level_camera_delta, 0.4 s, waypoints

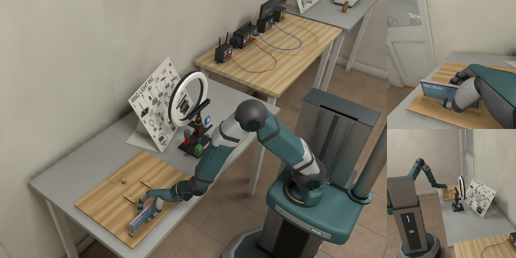R -147 1103 787, -49 72 -49, -76 -8 65, 29, tips 15 25 124, 21 68 125, 4 68 126. Base. Camera 1148, 2 65 76, 100 -3 0

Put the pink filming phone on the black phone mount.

R501501500500500500494t500504500i500495500m500494499 B500500500
